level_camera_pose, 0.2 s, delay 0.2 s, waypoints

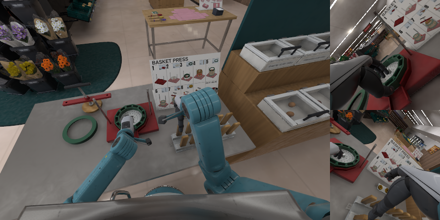R 57 403 274, 0 100 0, -5 0 100, 96, tips 15 -12 123, 24 105 124, 6 106 125. L -174 554 310, -11 94 33, 26 34 -90, 35, tips 15 -21 124, 24 -72 125, 6 -72 125. Base. Head -3 53. Camera 625, 0 80 60, 100 0 0
R514601318500600500495500600096t500500500i500500500m500500500 L457639328489594533526534410035t500500500i500500500m500500500 B500500500 E500500

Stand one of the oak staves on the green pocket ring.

R514599318i499500500m499500500 L457637328490594532526534410034t500499500i500501500m500499500 B499499500 E502500
